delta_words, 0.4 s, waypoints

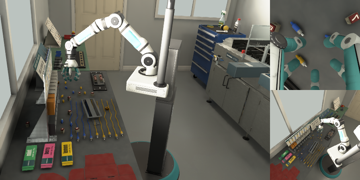R -423 799 1816, 4 97 -24, -11 24 97, 62, tips 0 -39 146, 37 -12 146, 23 32 147, -23 32 147, -37 -12 146. Base. Camera 883, 4 42 90, 100 -8 0

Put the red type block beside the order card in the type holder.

R left 94 down 21 near 48 tipnear 2 cw 3 open 1t500500500i500500500m500500500r500500500l500500500 B500500500
